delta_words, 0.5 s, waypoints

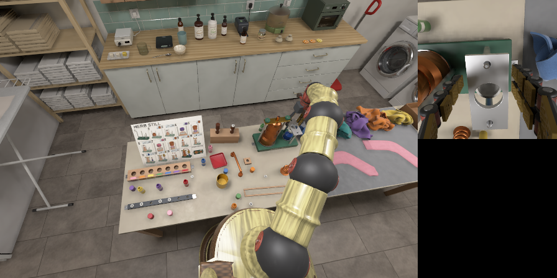R 552 921 708, 0 100 -1, 99 0 15, 72. Base. Camera 1895, 0 85 53, 100 0 0

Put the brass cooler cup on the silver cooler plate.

R left 1 up 21 near 2 B500500500
